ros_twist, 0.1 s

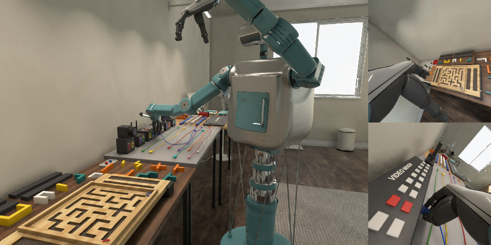R 259 -758 49, 5 -14 -99, -88 -48 3, 10, tips 12 36 124, 22 63 127, 3 60 126. L 557 101 575, 0 0 -100, -100 0 0, 96, tips 15 12 123, 21 -106 124, 4 -106 125. Base. Camera 1066 794 436, -55 -81 -18, -83 56 0

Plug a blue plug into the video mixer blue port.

right_twist: {linear: {x: 0.005, y: -0.001, z: 0.005}, angular: {x: 0.03, y: -0.02, z: 0.01}}
right_gripper: {position: 0.000}
right_thumb: {thumb_x: 0.000, thumb_y: 0.000, thumb_z: 0.000}
right_index: {index_x: 0.000, index_y: 0.000, index_z: 0.000}
right_middle: {middle_x: 0.000, middle_y: 0.000, middle_z: 0.000}
left_twist: {linear: {x: 0.000, y: 0.000, z: 0.000}, angular: {x: 0.00, y: 0.00, z: 0.00}}
left_gripper: {position: 0.096}
left_thumb: {thumb_x: 0.000, thumb_y: 0.000, thumb_z: 0.000}
left_index: {index_x: 0.000, index_y: 0.000, index_z: 0.000}
left_middle: {middle_x: 0.000, middle_y: 0.000, middle_z: 0.000}
cmd_vel: {linear: {x: 0.000, y: 0.000}, angular: {z: 0.00}}
